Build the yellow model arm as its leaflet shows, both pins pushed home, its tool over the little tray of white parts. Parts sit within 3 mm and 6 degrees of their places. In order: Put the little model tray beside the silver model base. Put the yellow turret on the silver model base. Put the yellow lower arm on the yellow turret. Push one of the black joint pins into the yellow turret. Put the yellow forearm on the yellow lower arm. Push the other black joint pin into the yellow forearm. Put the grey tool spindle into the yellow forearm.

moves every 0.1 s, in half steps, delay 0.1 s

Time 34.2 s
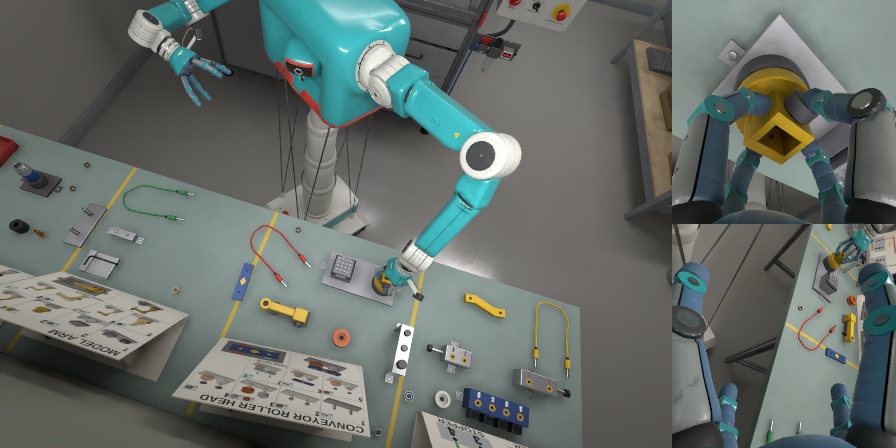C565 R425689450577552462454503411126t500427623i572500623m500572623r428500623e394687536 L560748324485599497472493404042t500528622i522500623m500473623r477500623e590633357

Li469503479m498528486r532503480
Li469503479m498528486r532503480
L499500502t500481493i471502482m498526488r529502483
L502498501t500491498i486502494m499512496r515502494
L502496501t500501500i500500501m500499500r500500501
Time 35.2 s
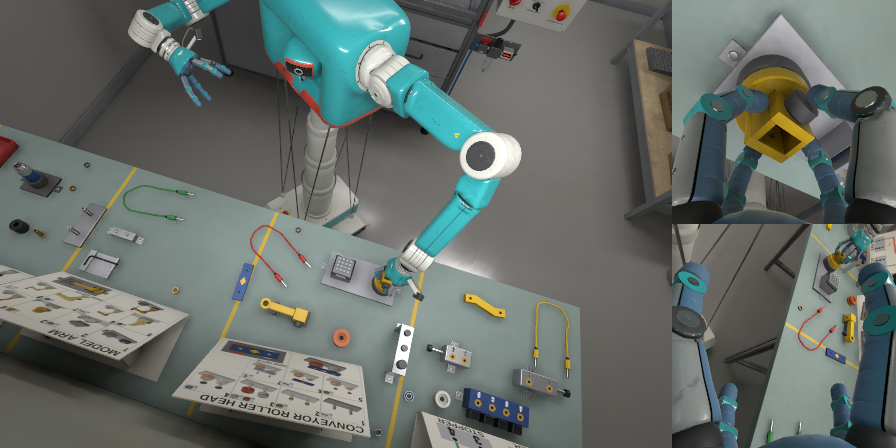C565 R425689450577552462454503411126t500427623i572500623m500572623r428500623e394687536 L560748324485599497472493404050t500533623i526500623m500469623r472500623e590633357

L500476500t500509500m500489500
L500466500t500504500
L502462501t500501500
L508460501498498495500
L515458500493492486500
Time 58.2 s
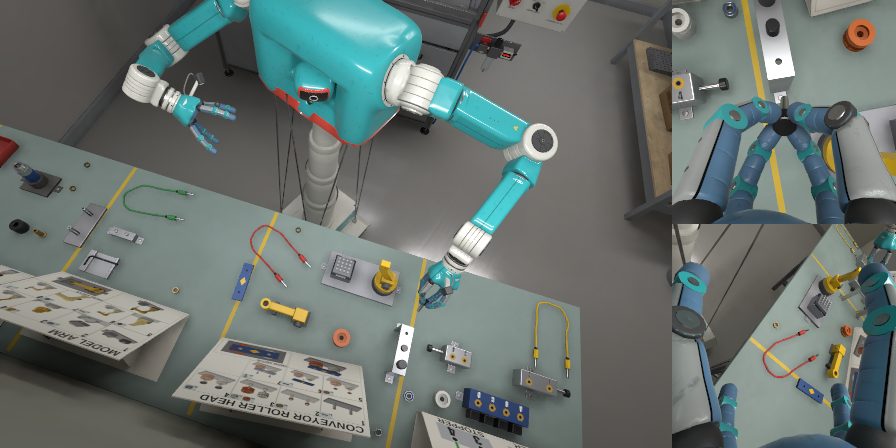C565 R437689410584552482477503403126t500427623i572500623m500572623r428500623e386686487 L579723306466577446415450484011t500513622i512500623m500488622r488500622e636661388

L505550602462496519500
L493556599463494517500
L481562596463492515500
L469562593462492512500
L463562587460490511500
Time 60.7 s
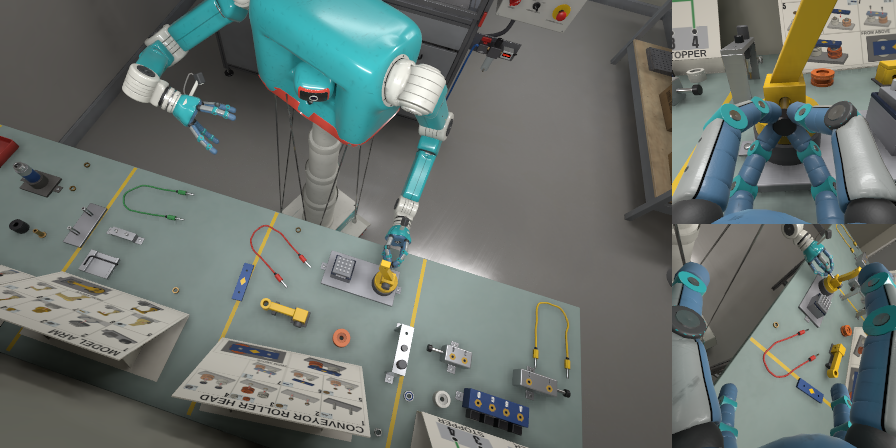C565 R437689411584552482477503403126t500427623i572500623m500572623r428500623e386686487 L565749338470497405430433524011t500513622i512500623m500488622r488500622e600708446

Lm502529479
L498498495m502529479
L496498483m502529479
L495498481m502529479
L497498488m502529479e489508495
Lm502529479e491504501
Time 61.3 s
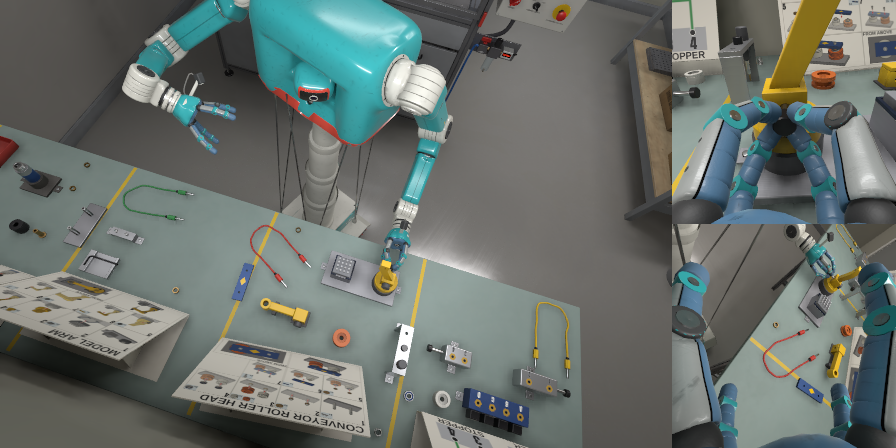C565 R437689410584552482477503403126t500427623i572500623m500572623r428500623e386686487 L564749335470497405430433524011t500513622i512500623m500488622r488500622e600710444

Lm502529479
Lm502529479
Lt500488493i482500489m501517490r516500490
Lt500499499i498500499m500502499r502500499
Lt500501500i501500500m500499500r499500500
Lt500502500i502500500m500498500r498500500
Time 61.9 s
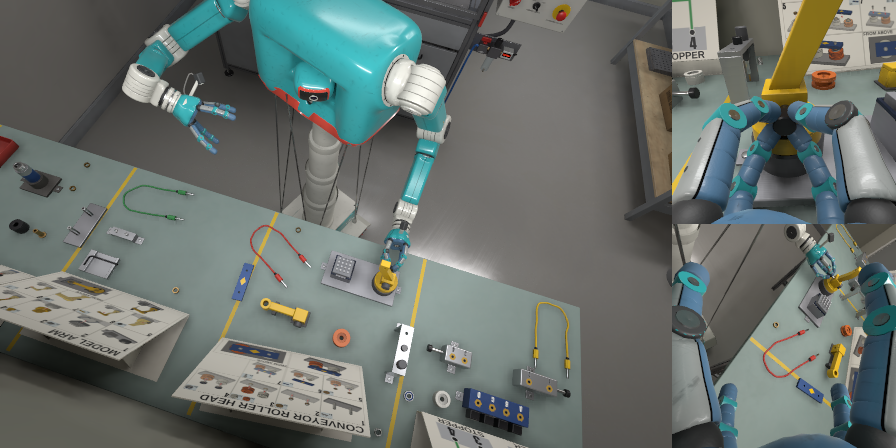C565 R437689411584552482477503403126t500427623i572500623m500572623r428500623e386686487 L564749335470497405430433524014t500514623i513500623m500487623r486500622e599710444

Lt500503500i503500500m500497500r497500500
Lt500505500i506500500m500494500r494500500
Lt500505500m500494500r493500501
Li504500500r492500501
Lr492500502
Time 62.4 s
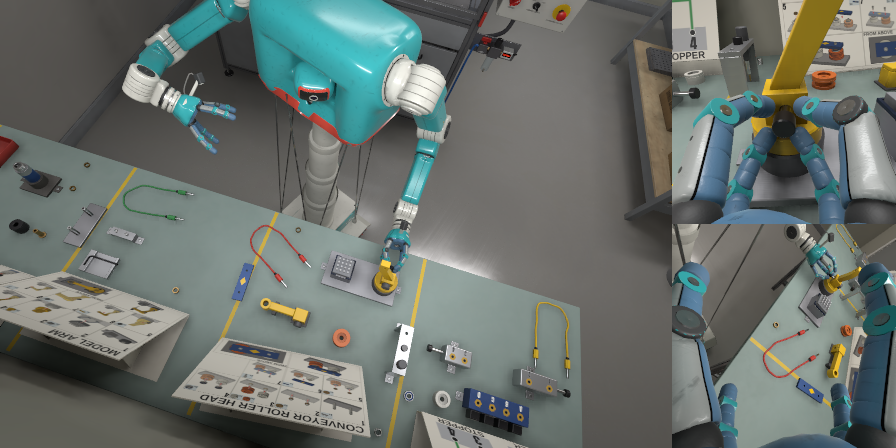C565 R437689411584552482477503403126t500427623i572500623m500572623r428500623e386686487 L564749335470497405430433524026t500520623i519500623m500481623r483500622e599710444

Lr492500502
L501500507r492500502
L506500522r492500503
L506498526r493500502
Lr501500500
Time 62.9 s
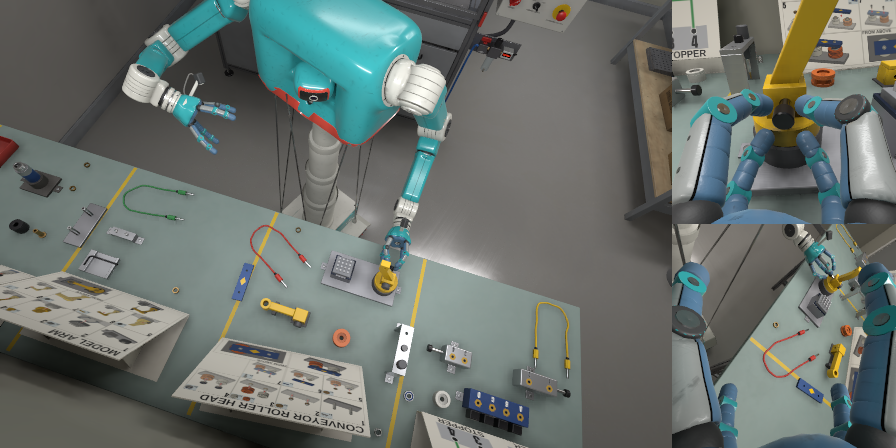C565 R437689410584552482477503403126t500427623i572500623m500572623r428500623e386686487 L565749338470498405430433524028t500521623i520500623m500479623r475500624e599709445

Lr504500499
L500498500r505500499
hold
L502498501t500496500i495500500m500505500r505500500
Lr505500500
Lt500496500i495500500r505500500
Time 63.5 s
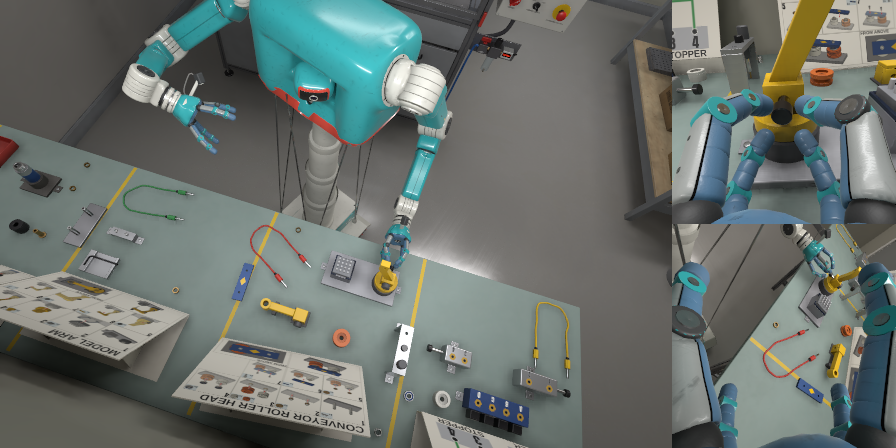C565 R437689411584552482477503403126t500427623i572500623m500572623r428500623e386686487 L565749339470497405430433524027t500520623i520500623m500480623r479500623e600708447

Lt500496500i494500500m500505500r505500500
Lt500496500i494500500m500505500r505500500
Lt500496500i494500500m500505500r505500500
Lt500496501i494500500m500505500r506500500
Lt500496501i494500500m500505500r506500500
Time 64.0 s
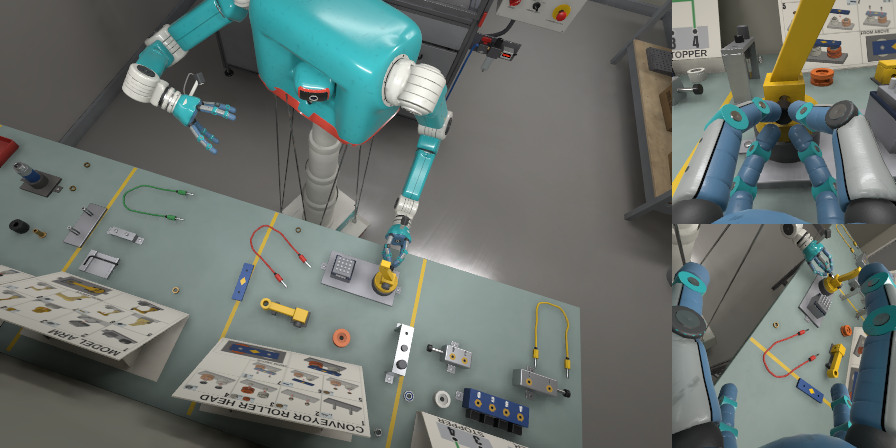C565 R437689411584552482477503403126t500427623i572500623m500572623r428500623e386686487 L565749339470497405430433524013t500513623i512500624m500487623r486500623e600708447

Lt500495500i494500500m500505500r506500500
Lt500494499i494500499m500506499r506500499
Lt500494499m500506499r506500499
Li496500498m500505499r504500499
L499498497t500495497i491500495m500508496r508500496
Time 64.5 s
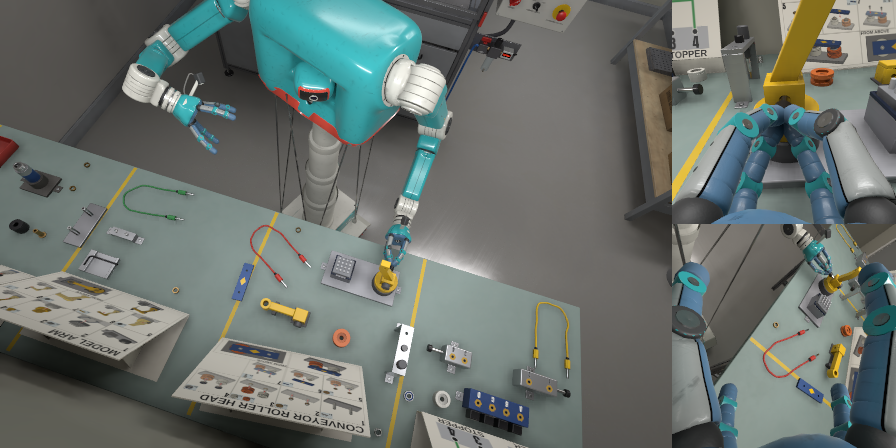C565 R437689411584552482477503403126t500427623i572500623m500572623r428500623e386686487 L565749339470497405430433524003t500508624i507500625m500492624r492500624e600708447

L496498490t500494497m500509496
L494498482r508500496
L495498481i491500496m500508496
L495498485
hold
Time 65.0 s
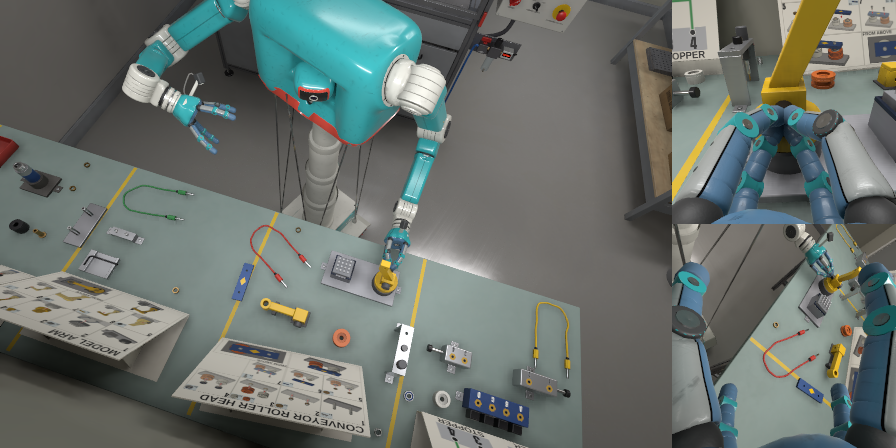C565 R437689411584552482477503403126t500427623i572500623m500572623r428500623e386686487 L564749336470497405430433524001t500507624i506500624m500493624r493500624e599710444

Lt500495497m500507496
Li492500496
Lm500507496
L501498503t500498498i495500497m500504497r504500497
L507498520t500512500i511500500m500489500r489500500
L502492536501502498500t500527500i530500500m500471500r471500500
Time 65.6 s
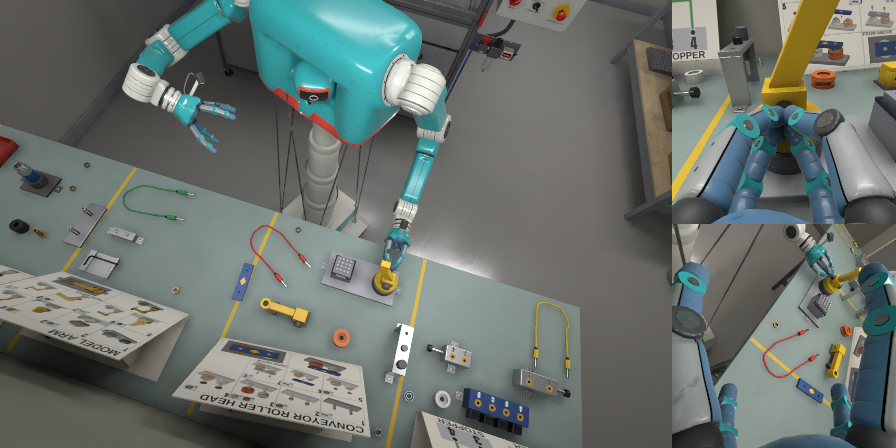C565 R437689411584552482477503403126t500427623i572500623m500572623r428500623e386686487 L564749336470497405430433524002t500508624i506500625m500492624r493500624e599710444

L485478541503508497500t500534499i533500499m500465499r465500499
L460462533503516493500t500525499i529500499r472500499
L434450518504526484500m500485499
L416446504501532477500
L410450492495536470500t500501500r498500500
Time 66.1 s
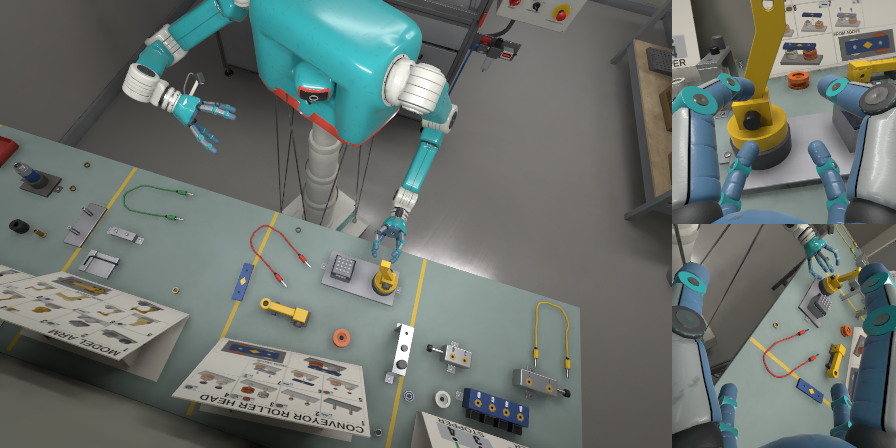C565 R437689411584552482477503403126t500427623i572500623m500572623r428500623e386686487 L556742344459502409429437530070t500542623i540500624m500459623r459500623e604704450

L411456480490538463500i501500500
L415462470486538457500t500499500
L421470466483534454500
L426474464482532451500
L431478464480530450500
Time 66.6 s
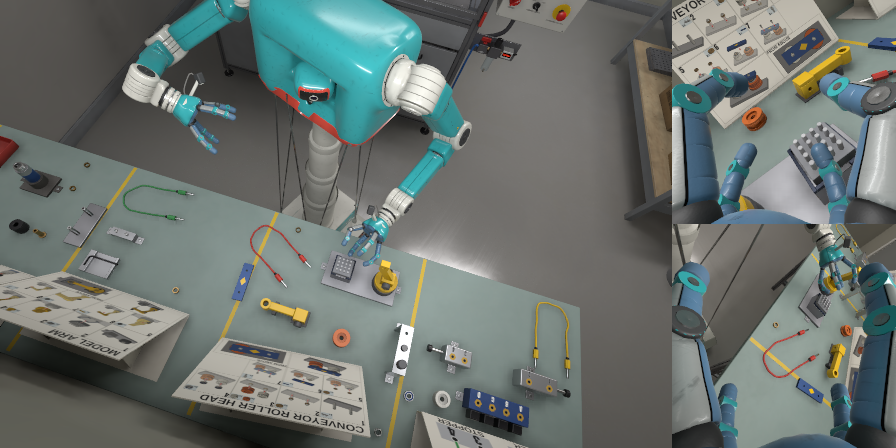C565 R437689410584552482477503403126t500427623i572500623m500572623r428500623e386686487 L532732339434514426426469560073t500543623i543500623m500457623r457500623e612706433

L436484462479528448500e514500374
L438488461481528447500
L443490461481528447500
L446494464483528447500
L448496463483526447500
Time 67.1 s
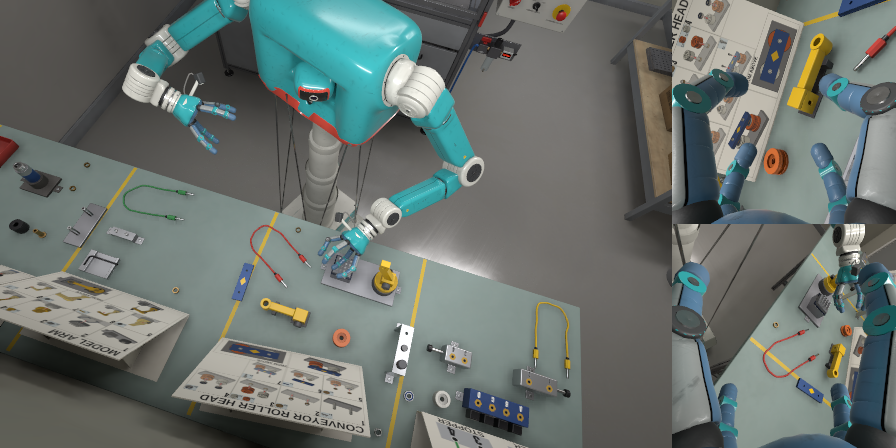C565 R437689410584552482477503403126t500427623i572500623m500572623r428500623e386686487 L513729329428537440442517580072t500543623i543500623m500457623r457500623e614705397

L453498463485526448500
L455502463487528449500
L457504464487530449500
L457506464489532450500
L458508465491534450500
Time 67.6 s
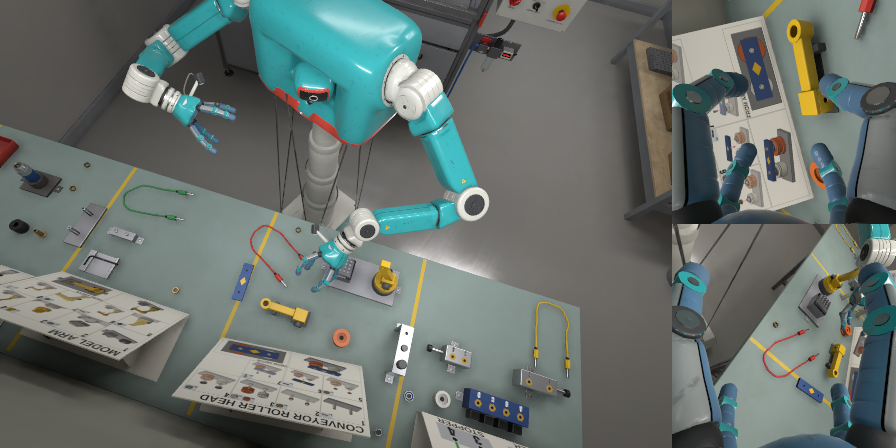C565 R437689410584552482477503403126t500427623i572500623m500572623r428500623e386686487 L500730319439562451481549585072t500543623i543500623m500457623r457500623e604693362

L462510467492534451500
L463514469494536452500
L463518469494538452500
L467522471495542455500
L470528472497544455500
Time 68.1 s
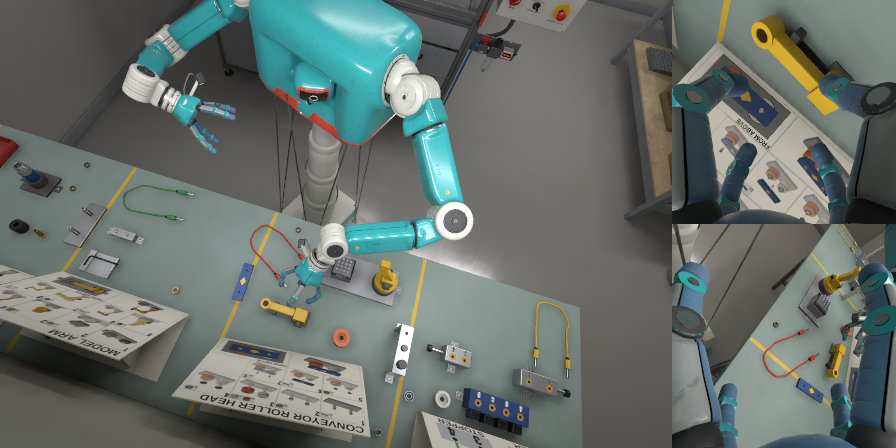C565 R437689410584552482477503403126t500427623i572500623m500572623r428500623e386686487 L490735310458583462534553578072t500543623i543500623m500457623r457500623e583681343

L473534476496546457500
L476536479497548460500
L483538484499544467500
L491532490500532478500
L498524495499520487500
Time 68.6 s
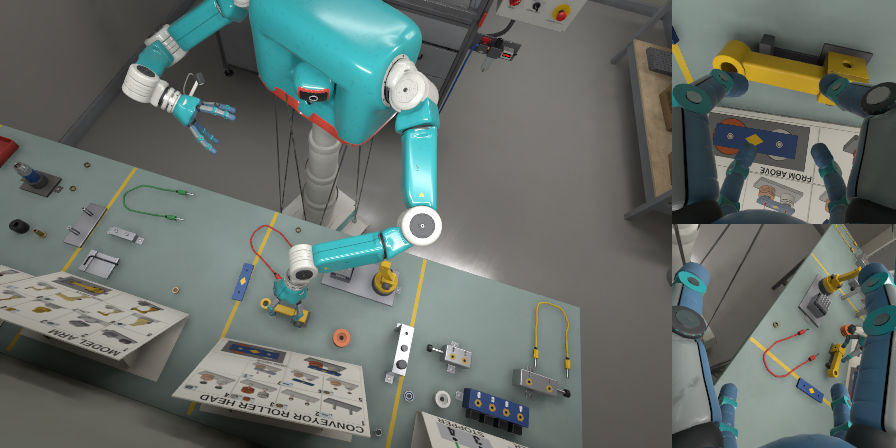C565 R437689410584552482477503403126t500427623i572500623m500572623r428500623e386686487 L483746304478594473579533552072t500543623i543500623m500457623r457500623e563678337

L500510500
hold
L500496500500500500500
hold
hold
